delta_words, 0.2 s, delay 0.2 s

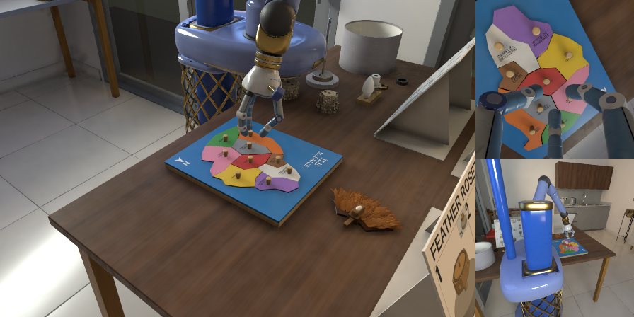R 34 481 790, -20 96 -19, -96 -15 25, 33, tips 0 -25 146, 21 12 146, -21 12 146. Base. Camera 602, 0 58 81, 100 0 0

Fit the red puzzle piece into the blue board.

R up 49 away 7 tipnear 5 ccw 15 tipleft 3 open 11t500496500i505503500m495503500 B500500500
